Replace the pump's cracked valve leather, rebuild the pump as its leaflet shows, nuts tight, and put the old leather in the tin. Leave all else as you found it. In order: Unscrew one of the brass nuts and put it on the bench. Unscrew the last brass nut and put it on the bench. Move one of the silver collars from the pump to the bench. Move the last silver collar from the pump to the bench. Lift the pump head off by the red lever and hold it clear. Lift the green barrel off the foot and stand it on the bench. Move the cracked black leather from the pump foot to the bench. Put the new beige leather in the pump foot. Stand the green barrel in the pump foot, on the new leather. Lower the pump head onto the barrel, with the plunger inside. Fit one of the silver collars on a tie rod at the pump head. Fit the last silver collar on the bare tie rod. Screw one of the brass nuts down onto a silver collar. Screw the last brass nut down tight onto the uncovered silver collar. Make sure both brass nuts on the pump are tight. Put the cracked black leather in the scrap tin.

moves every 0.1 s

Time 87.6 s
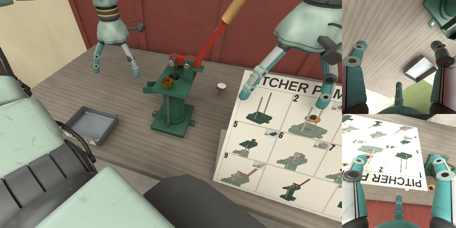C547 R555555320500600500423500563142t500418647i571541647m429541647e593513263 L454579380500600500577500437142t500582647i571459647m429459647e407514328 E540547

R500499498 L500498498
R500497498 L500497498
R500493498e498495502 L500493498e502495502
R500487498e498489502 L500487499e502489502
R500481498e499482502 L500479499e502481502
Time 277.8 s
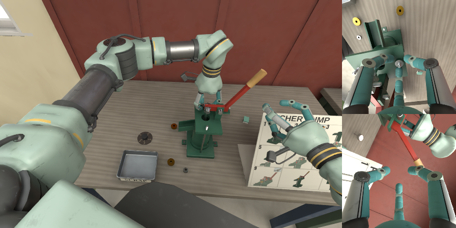C548 R574591333476512596497401511046t500469647i527515646m473516646e638572228 L532619367500600500474500597026t500521646i518490646m480489646e464558346 E526548

Li502499501
L499498499
L499493499
L500487499
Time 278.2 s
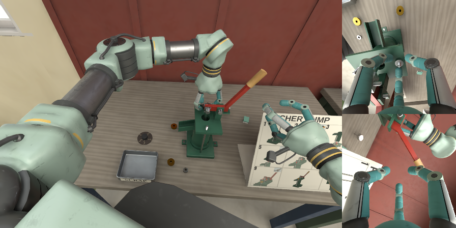C548 R574591333476512596497401511046t500469647i527515646m473516646e638572228 L532619367500600500474500597031t500524647i520488646m479488646e464558346 E526548

L501483499
L499484499
L488488501
L473493503
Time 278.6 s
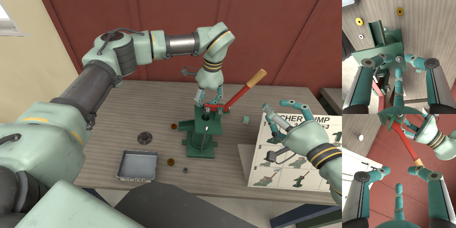C548 R574591333476512596497401511046t500469647i527515646m473516646e637572228 L531614367500600500475500597031t500524647i520488646m479488646e464554346 E526548

L455497506
L445501505
L443510495500496500500
L448520482500493500500
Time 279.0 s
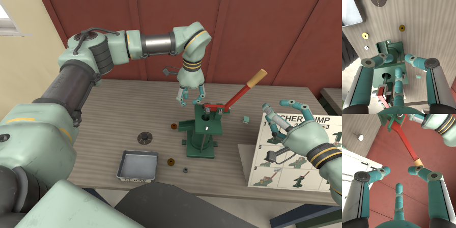C548 R574591333476512596497401511046t500469647i527515646m473516646e638572228 L513615368500600501472499596031t500524647i520488646m479488646e448555347 E526548

L454528469500491500500
L459531463499490500500
L461533460499490500500
L465535459499489500500
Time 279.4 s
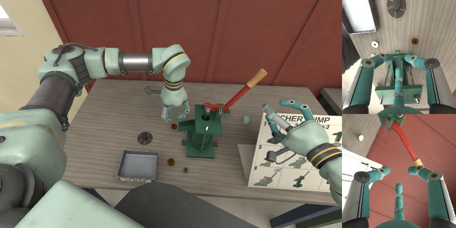C548 R574591333476512596497401511046t500469647i527515646m473516646e638572228 L499626356500600500461500592031t500524647i520488646m479488646e432562344 E526548

L473537457500489500500
L485539454500488500500
L502539454500488500500
L517538455500488500500
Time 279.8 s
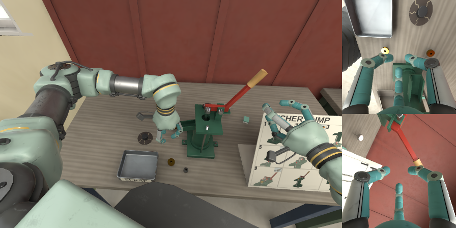C548 R574591334476512596497401511046t500469647i527515646m473516646e638572228 L496640341500600501449500586031t500524647i520488646m479488646e425572340 E526548

L530535457500489500500
L535534459500489500500
L536532461499490500500
L534530464500490500500
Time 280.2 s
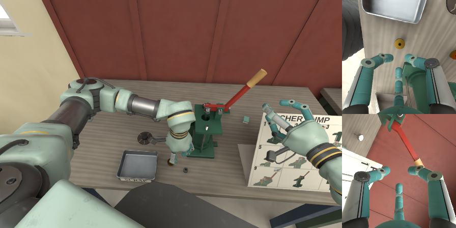C548 R574591334476512596497401511046t500469647i527515646m473516646e638572228 L507652328500600500438500579031t500524647i520488646m479488646e436584340 E526548

L528524470500492500500
L520517478500494500500
L511509487
hold
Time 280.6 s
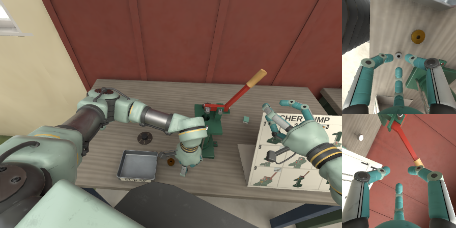C548 R574591334476512596497401511046t500469647i527515646m473516646e638572228 L514658321499600500433500574031t500524647i520488646m479488646e446592338 E526548

hold
hold
L499507498
L500515496t500498500i499501500m502501500
L500520495t500496499i496502499m503502499
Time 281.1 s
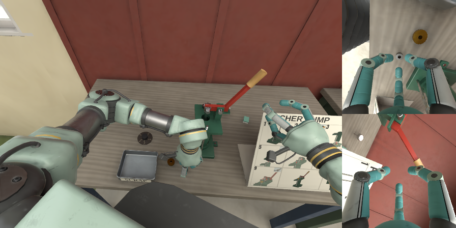C548 R574591334476512596497401511046t500469647i527515646m473516646e638572228 L514660320500600500433500574031t500523647i520488647m480488646e447594337 E526548

L500519497t500496500i497502500m502502500
L499513499t500495500i496502500m503502500
L499508500t500495500i497502500
Lt500495500i496502500m503502500
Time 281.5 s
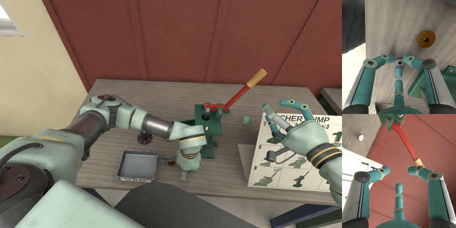C548 R574591334476512596497401511046t500469647i527515646m473516646e638572228 L514666320500600500433500574021t500518647i516491646m483490646e447597336 E526548

L499501499i496502500m503502500
Lm504502500
Li499500500m501500500
Lt500496498i496502498m504502498
L499499498t500492496i492505495m508504495
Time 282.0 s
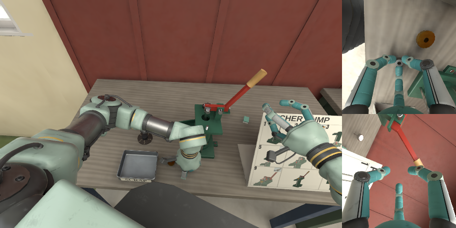C548 R574591334476512596497401511046t500469647i527515646m473516646e638573228 L514666320500600500433500574016t500516647i513492647m485491647e447597336 E526548

L499487499t500491495i490506494m510506494
L499471500t500492496
L498452506
L496441511t500493497
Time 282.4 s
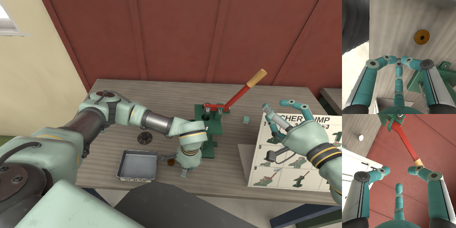C548 R574591334476512596497401511046t500469647i527515646m473516646e638572228 L514659320500600500433500574014t500514646i512493645m485491646e446593338 E526548

L494435516
L494433519
L494434520
L493434522500500500500
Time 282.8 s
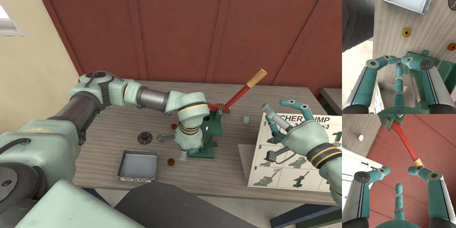C548 R574591334476512596497401511046t500469647i527515646m473516646e638572228 L513637326500600500433500574014t500514646i512493645m485492646e444579343 E526548

L493436526
L496439528
L512452526
L531467521
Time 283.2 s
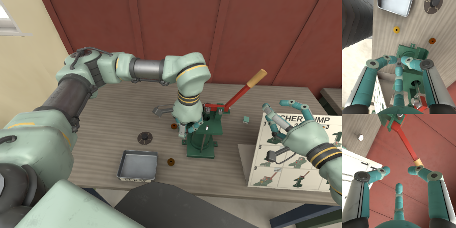C548 R574591334476512596497401511046t500469647i527515646m473516646e638573228 L512616336500600500433500574014t500514646i512493645m485492646e442564346 E526548

L543484513
L543494507i491504496
L536500502
L527502500
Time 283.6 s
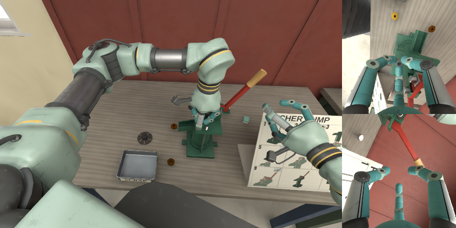C548 R574591334476512596497401511046t500469647i527515646m473516646e637572228 L526613339499600500433500574014t500514646i512493645m485492646e456561347 E526548

L516501499
L507500499
hold
L500499500
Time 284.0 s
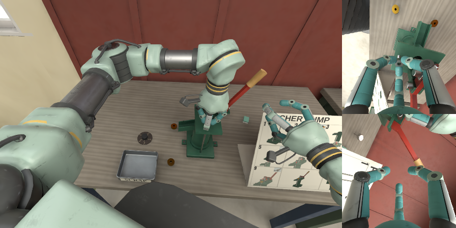C548 R574591333476512596497401511046t500469647i527515646m473516646e638572228 L530613339500600500433500574014t500514646i512493646m485492646e461561346 E526548

hold
hold
hold
L498500498
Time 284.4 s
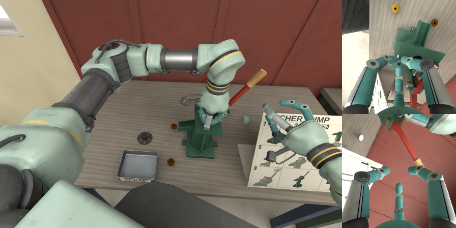C548 R574591333476512596497401511046t500469647i527515646m473516646e638572228 L531613340500600500433500574014t500514646i512493646m485492646e461561346 E526548

L497501497
L497502498
L498502499
L498502499
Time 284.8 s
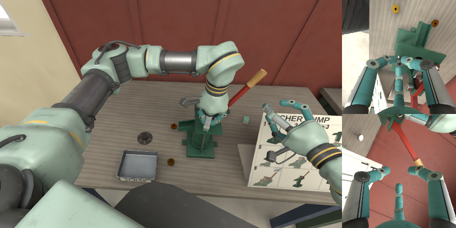C548 R574591333476512596497401511046t500469647i527515646m473516646e638572228 L530614339500600500433500574014t500514646i512493646m485492646e460562346 E526548

L499502499
L499502499
L499502499
hold
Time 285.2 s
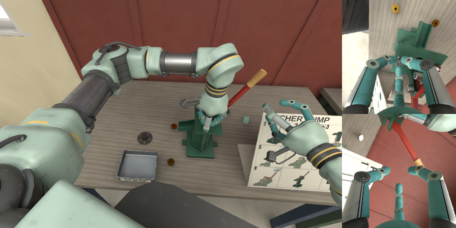C548 R574591333476512596497401511046t500469647i527515646m473516646e638572228 L530615339500600500433500574014t500514646i512493646m485492646e460562346 E526548

hold
hold
L499503499
L499507499t500495498i493503497m508504497
L499510499t500498499i498501499m503501499
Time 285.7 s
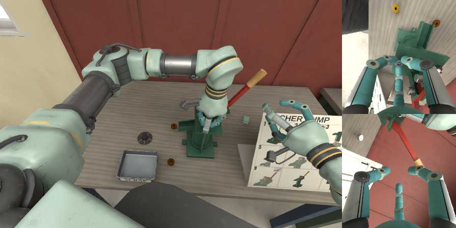C548 R574591333476512596497401511046t500469647i527515646m473516646e638572228 L530617339500600500433500574014t500514646i512493646m485491646e460563346 E526548

L499509500t500501500i501500500m499500500
Lt500502500i502499500m498499500
L498502499t500503500i503498500m497499500
L498500499t500504500i504498500m497498500
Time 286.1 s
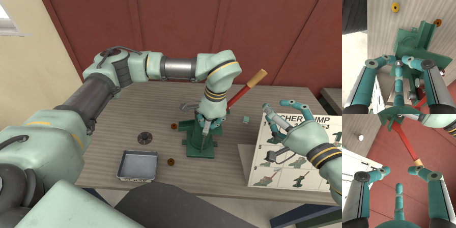C548 R574591333476512596497401511046t500469647i527515646m473516646e638572228 L530619339500600500433500574020t500517646i515492646m482490646e460565346 E526548

Lt500507500i506497500m495497500
Li505497500m498498500
Lt500505500
L499498499i502499501
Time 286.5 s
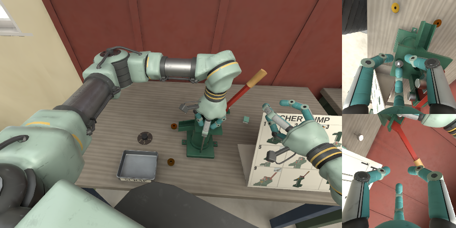C548 R574591333476512596497401511046t500469647i527515646m473516646e638572228 L530619339500600500433500574030t500523646i520489646m480488646e460565346 E526548

L499493499i501499501m500500501
L500487499
L501483499
L499483499
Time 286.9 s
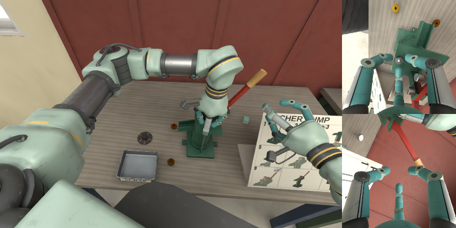C548 R574591333476512596497401511046t500469647i527515646m473516646e638572228 L530616339500600500433500574032t500524646i521488647m480488647e461563346 E526548

L487487500
L472493499
L454498497
L444503493t500504501i504498500m496498500
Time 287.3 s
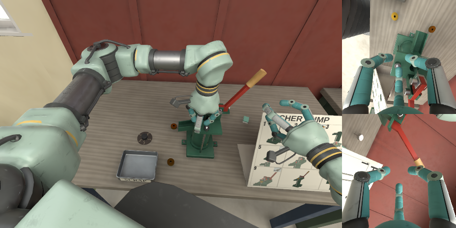C548 R574591333476512596497401511046t500469647i527515646m473516646e637572228 L521614339500600500433500574032t500524646i521488647m480488647e453561347 E526548

L443516488500501500500
L450531482500502500500
L461546480500503500500t500501500i501499500
L471553482500504500500
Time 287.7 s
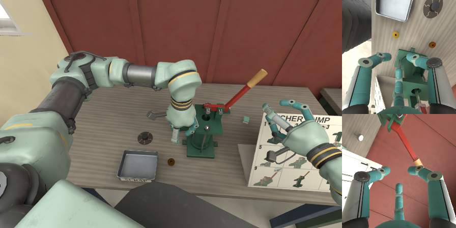C548 R574591334476512596497401511046t500469647i527515646m473516646e638572228 L505625333501600500435500576040t500528647i524486647m476486647e437568345 E526548

L479559486500504500500
L485561490500504501500
L490561492500503500500
L492558494500503500500
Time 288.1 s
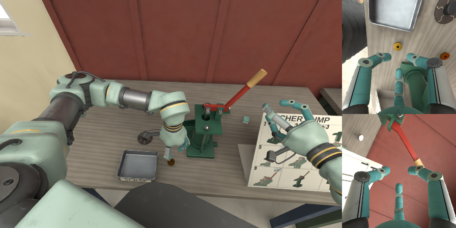C548 R574591334476512596497401511046t500469647i527515646m473516646e638572228 L500646330500600500438500579040t500528647i524486647m476486647e431580340 E526548

L494547495
L495535496500502500500
L497519498
hold
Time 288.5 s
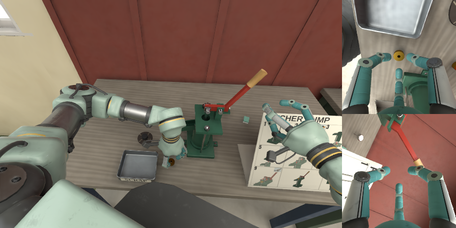C548 R574591334476512596497401511046t500469647i527515646m473516646e638572228 L499658329500600500440500580040t500528647i524486647m476486647e430588337 E526548

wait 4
L500498499
hold
L501498499
hold
hold
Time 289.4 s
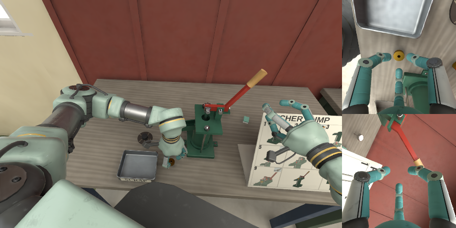C548 R574591334476512596497401511046t500469647i527515646m473516646e638572228 L499658329500600500440500580040t500528647i524486647m476486647e430588337 E526548

hold
L499508499t500499499i499501499m502501499
L499516499t500495499i494504498m507504498
L499521499t500499500i499501500m501501500
L500518499t500496499i495503498m505503498
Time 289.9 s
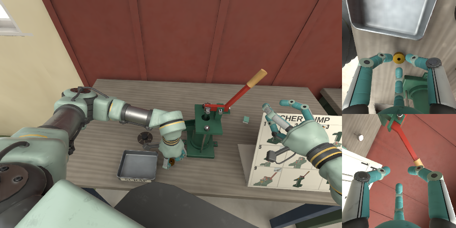C548 R574591334476512596497401511046t500469647i527515646m473516646e638572228 L499662329500600500440500580032t500525646i521488646m480488646e430591336 E526548

L500512499t500498501i499500501m501501501
L500507499t500496501i497502501m503502501
Lt500497501m502501501
Lt500495500i496502500m503502500
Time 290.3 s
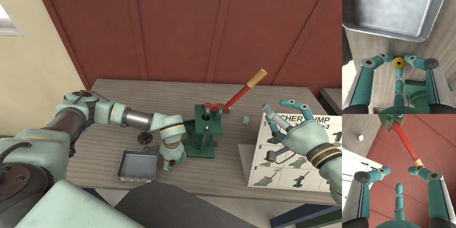C548 R574591334476512596497401511046t500469647i527515646m473516646e638572228 L499666329500600500440500580028t500522647i519489647m481490647e430593335 E526548

Lt500496498i496502498m504502498
Lt500493497i492505496m508504496
Lt500491496i489507494m512507494
L499497499m511506494
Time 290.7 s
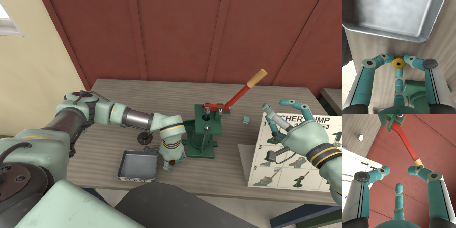C548 R574591334476512596497401511046t500469647i527515646m473516646e638572228 L499666329500600500440500580024t500520646i518489646m483491646e430593335 E526548

L499485499t500492496m510505495
L500470500i490506495
L504452503
L507441505
